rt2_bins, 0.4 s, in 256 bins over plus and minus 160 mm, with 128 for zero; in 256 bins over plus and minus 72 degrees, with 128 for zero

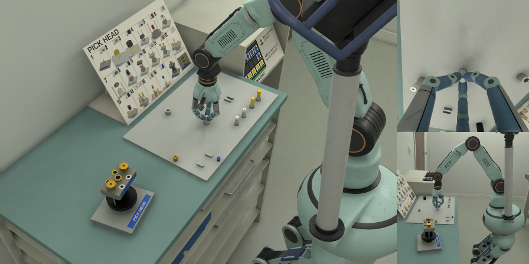R 439 77 46, 0 0 -100, 100 -2 0, 7, tips 0 -12 146, 9 6 146, -10 6 146. Base. Camera -285 889 1041, 49 -52 -70, -72 -69 1

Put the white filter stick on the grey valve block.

0 122 166 154 128 128 133 255 128 128 128 128 128 128 128 128 128 128 128 128
